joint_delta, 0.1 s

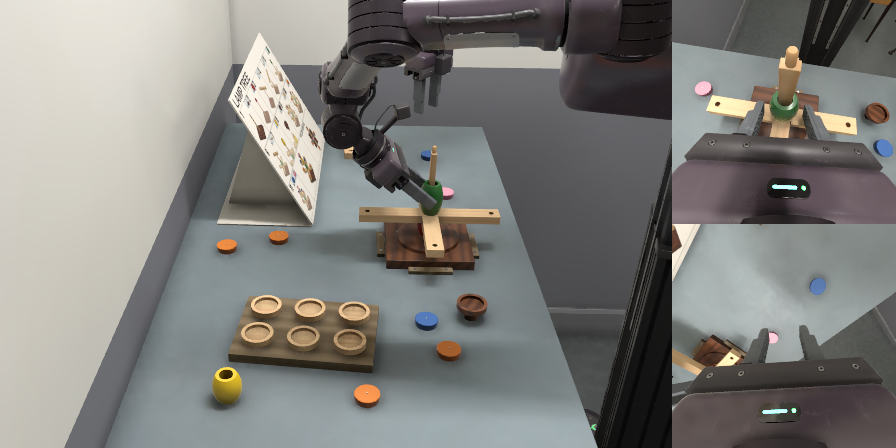R joints 109 65 -127 117 -69 -2 -16, 396 -301 171, 0 0 -100, -42 -91 0, 43. L joints 86 9 -124 77 -54 52 0, 340 -5 116, -70 -26 -66, -34 94 -1, 55. Torso joints 826. Base. Camera 166 1192 764, 24 -83 -51, -96 -28 1

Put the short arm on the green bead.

R467488516474516471527507 L551521485506479520476500 B500500500
